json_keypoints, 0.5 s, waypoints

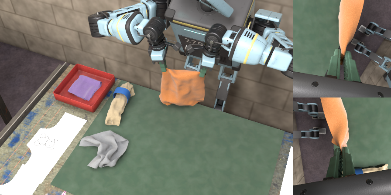R 396 -83 1076, -5 18 -98, 97 24 0, 4. L 355 75 1074, 3 -16 -99, -97 -26 1, 8. Base. Camera 1406 369 2158, -58 -31 -75, -44 90 -3
{"right": {"points": [401.3, -104.6, 1193.6, 384.3, -86.1, 1075.7, 407.3, -80.3, 1075.7]}, "left": {"points": [350.9, 94.4, 1192.0, 341.2, 71.2, 1073.8, 368.7, 78.6, 1073.5]}, "base": [0.0, 0.0, 0.000]}

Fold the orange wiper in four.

{"right": {"points": [414.7, -98.0, 1173.6, 397.9, -79.4, 1055.7, 420.7, -73.7, 1055.7]}, "left": {"points": [366.4, 96.4, 1172.0, 358.1, 73.6, 1053.7, 383.2, 80.3, 1053.5]}, "base": [0.0, -0.4, 0.000]}
